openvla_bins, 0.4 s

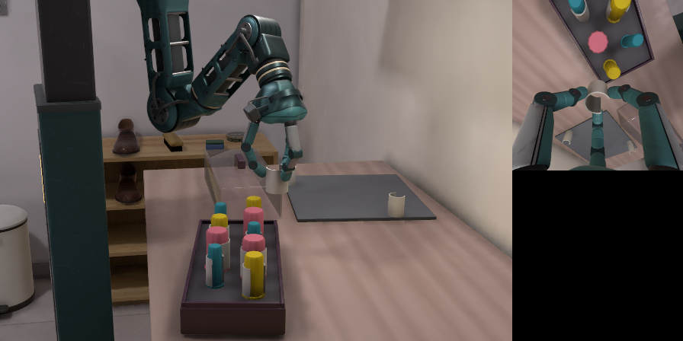R 38 -2 1174, 0 96 29, -49 -25 83, 35, tips 0 -26 152, 23 13 152, -22 13 152. Base. Camera 1279, 1 -96 -29

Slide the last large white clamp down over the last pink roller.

100 141 83 129 150 134 35 128 128 128 128 128 128 128 128 128 128 128 128
